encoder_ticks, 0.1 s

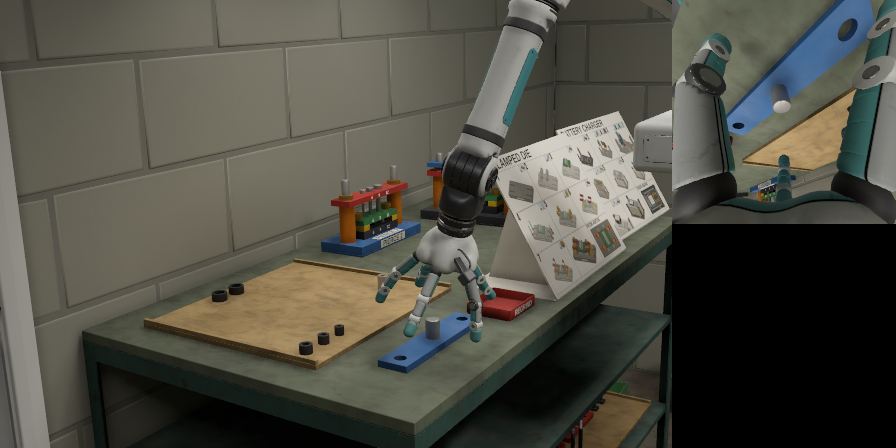R joints -55 52 104 -44 23 104, 427 404 65, 30 -5 -95, 94 -14 30, 158, tips 0 -90 147, 111 -36 131, 52 73 147, -53 73 147, -111 -36 131. Torso joints 863. Base. Camera -250 1588 544, 58 -78 -23, -81 -59 -4
1426,2637,3227,1542,2304,3232,158,0,-90,147,111,-36,131,52,73,147,-53,73,147,-111,-36,131,863,0,0,2048

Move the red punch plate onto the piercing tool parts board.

1428,2637,3227,1541,2303,3231,158,0,-87,147,113,-37,129,51,72,147,-52,72,147,-113,-37,130,863,0,0,2048
